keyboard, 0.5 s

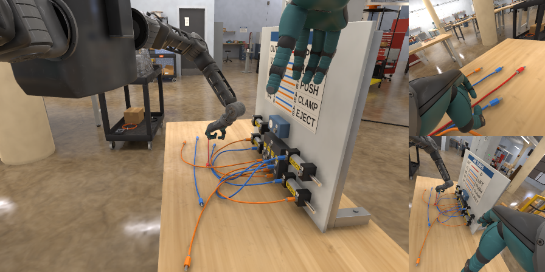R 123 62 367, -15 98 11, 60 0 80, 96, tips 15 -12 123, 21 106 124, 4 106 125, -13 107 122. L 60 512 1186, 8 96 26, 97 -2 -23, 9, tips 17 -30 106, 18 -64 108, 7 -43 74, -10 -40 66. Base. Camera 575, 0 38 92, 100 0 0

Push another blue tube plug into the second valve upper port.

L> a10 f30 w10 q4 j1
